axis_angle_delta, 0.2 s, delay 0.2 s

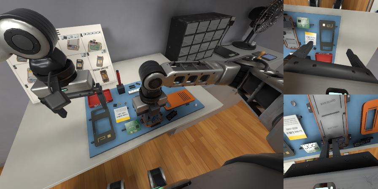R 322 -103 32, 0 0 -100, 16 -99 0, 11. L 339 105 140, 0 0 -100, 0 100 0, 110. Base. Head -15 47. Camera 117 -20 405, 65 -17 -74, -26 -97 0

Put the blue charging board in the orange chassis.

right position: 0.0 0.0 -0.3; rotation: 0.69 -0.38 0.62 0.1; gripper: 2.6
left position: 0.0 0.0 0.0
base: 0.0 0.0 0.0
head: -0.1 0.0
